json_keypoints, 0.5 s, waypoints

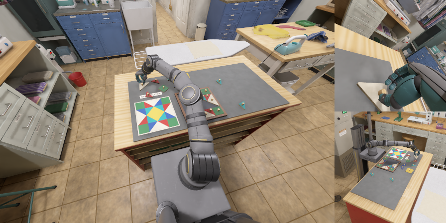R 666 159 43, 2 2 -100, 70 71 3, 20, tips 13 23 104, 18 56 105, 3 55 105. Base. Head -14 54. Camera 11 141 574, 56 -14 -81, -25 -97 0
{"arm": {"points": [663.9, 156.4, 163.0, 652.4, 144.4, 42.5, 680.3, 172.8, 43.6], "thumb": [13.0, 23.2, 104.1], "index": [17.6, 56.1, 105.0], "middle": [3.3, 55.4, 105.0]}, "base": [0.0, 0.0, 0.000], "head": [-0.250, 0.951]}

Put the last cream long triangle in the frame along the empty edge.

{"arm": {"points": [664.1, 156.1, 153.5, 653.7, 145.3, 33.0, 679.3, 171.4, 34.0], "thumb": [13.1, 24.5, 104.1], "index": [17.6, 54.5, 104.9], "middle": [3.2, 53.0, 105.2]}, "base": [-0.1, 0.0, 0.000]}
